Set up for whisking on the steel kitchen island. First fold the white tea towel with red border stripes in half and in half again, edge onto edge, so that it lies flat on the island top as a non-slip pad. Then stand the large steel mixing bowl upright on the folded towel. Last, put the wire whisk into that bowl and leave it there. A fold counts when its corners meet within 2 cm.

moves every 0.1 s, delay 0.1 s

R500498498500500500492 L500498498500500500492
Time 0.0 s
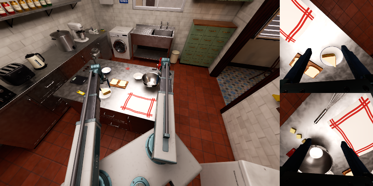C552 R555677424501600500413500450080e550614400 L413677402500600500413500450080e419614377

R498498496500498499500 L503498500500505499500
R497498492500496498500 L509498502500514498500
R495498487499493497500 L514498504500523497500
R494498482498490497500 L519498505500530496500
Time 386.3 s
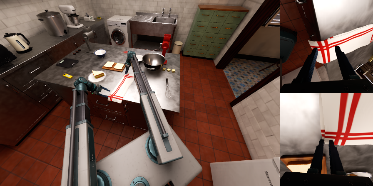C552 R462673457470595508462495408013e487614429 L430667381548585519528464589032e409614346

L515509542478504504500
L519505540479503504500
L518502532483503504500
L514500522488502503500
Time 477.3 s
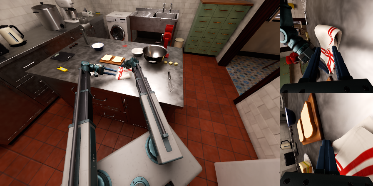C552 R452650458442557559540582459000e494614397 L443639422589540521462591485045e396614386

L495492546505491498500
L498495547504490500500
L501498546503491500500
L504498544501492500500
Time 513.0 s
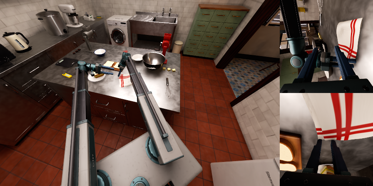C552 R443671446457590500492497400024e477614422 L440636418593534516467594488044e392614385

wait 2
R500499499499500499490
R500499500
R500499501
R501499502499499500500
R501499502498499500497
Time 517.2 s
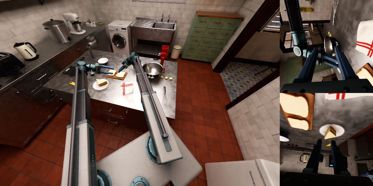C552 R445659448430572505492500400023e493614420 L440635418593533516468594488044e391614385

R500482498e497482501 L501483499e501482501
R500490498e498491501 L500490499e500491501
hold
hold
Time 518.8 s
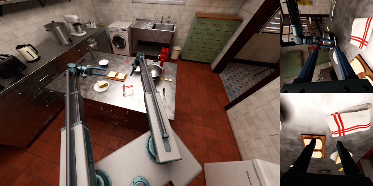C552 R485673454469594511467500406055e508614422 L419636415590535525468594484044e375614376

R560507507499512481500 L470498493500495500500
R560504508500512482500 L469498493500496500500
R560501508502513482500 L469497494500496500500
R553498507502511484500 L473497495500496500500
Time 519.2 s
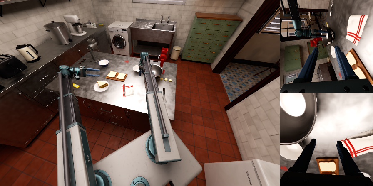C552 R511676458497599515451511413055e515614424 L406636412588535531470594482044e364614371

R541497505502508488500 L480497495500496500500
R525496503501505492500 L488497496
R510497501
L499498499
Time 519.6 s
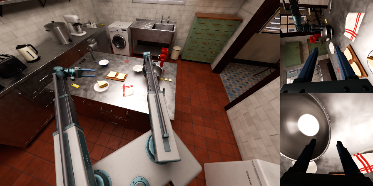C552 R523676460511598516446519418055e518614425 L400636411587534534471594481044e360614369

hold
R500498498
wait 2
L500497498
L500497498501500500500
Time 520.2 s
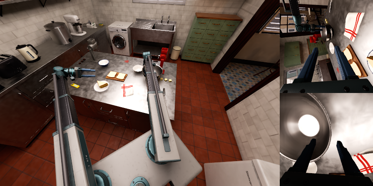C552 R523676460511598516446519418055e518614425 L400636411587534534471594481044e360614369

hold
L500498499500500500500
L500498499
R500499499
R500503499e500506500 L500503498e500506501
R500512499e500514500 L500512498e500514501
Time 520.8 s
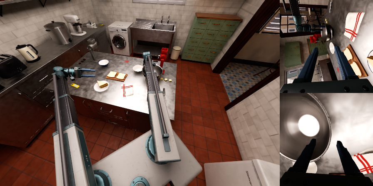C552 R523676460511598516446519418055e518614425 L400636411587534534471594481044e360614369

R500521499e500520501 L500521499e500520501
R500525499e500523502 L500525499e501523501
R500525499e501522502 L500525499e501522501
R500524499e500522501 L500522499e500522501
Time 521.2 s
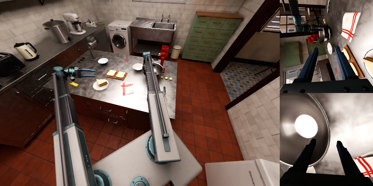C552 R523676460510598515446518418055e518615425 L400636411587535534470593481044e360615369

R500518499e499521499 L500516499e499521501
R500509499e499512499 Le499512500
Re499503499
hold
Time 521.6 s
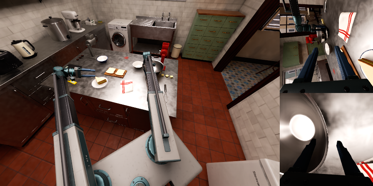C552 R523676460511598516446519418055e518614425 L400636411587534534471594481044e360614368

hold
hold
R500499499500500500460
R500499499501500500460
R500499499501500500460
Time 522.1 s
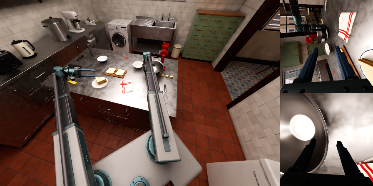C552 R523676460511598516446519418055e517614425 L400636411587534534471594481044e360614369

hold
R501499499500500500460
R501499499500500500472
R500499499
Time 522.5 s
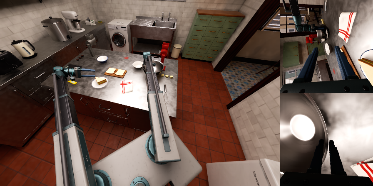C552 R523676460510598516446519418013e518614425 L400636411587534534471594481044e360614369

hold
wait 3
R500497499 L500497499
R500491499e499493501 L500490499e500493500
R500481499e499484500 L500481498e500484500
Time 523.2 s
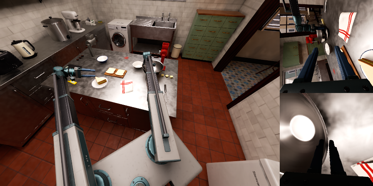C552 R523676460510598516446519418013e518613425 L400636411587534534471594481044e360613369

R501473499e498478499 L500474498e500478500
R501470498e497477497 L500472498e499477500
R500473499502500499500e498478498 L500475498e500478501
R500480499e498483499 L500482498e500483501
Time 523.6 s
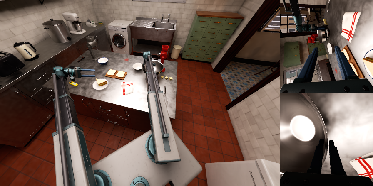C552 R523676460510598515446518418013e518613425 L400636411588534534471594481044e360613368

R500489499 L500491499
hold
hold
hold
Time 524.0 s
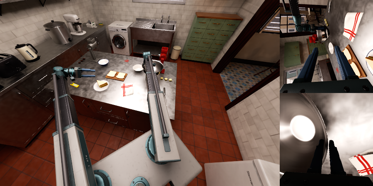C552 R523676460510598516446518418013e518614425 L400636411587534534470594481044e360614368

hold
R490497492
R479497484
R469497477502500498500
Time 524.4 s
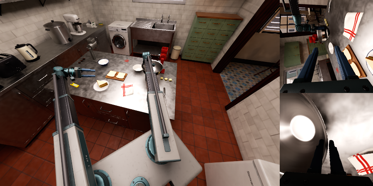C552 R518676457510598516446519418013e514614422 L400636411587534534471594481044e360614368

R464497473
R461497471
R461497471501500500500
R461497471
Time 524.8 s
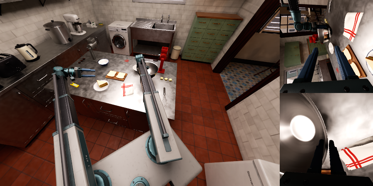C552 R502676445511598516446520418013e500614410 L400636411587534534471594481044e360614368

R461497471
R461497471
R461497472
R461497472
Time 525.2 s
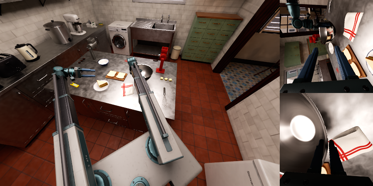C552 R485676433511598516446520418013e486614399 L400636411587534534471594481044e360614369

R461497472
R461497471
R461497471
R462497472
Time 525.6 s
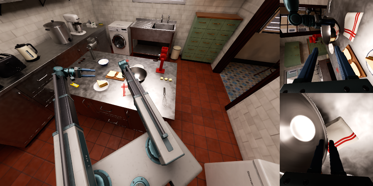C552 R468676421511598517446520418013e472614388 L400636411587534534471594481044e360614369

R462497472
R461497471
R462497472501500499500
R470497478
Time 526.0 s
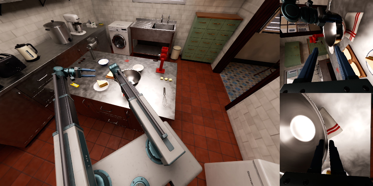C552 R449676408512598517446520418013e458614378 L400636411587534534471594481044e360614369

R479497484
R490497491
R497497497
hold
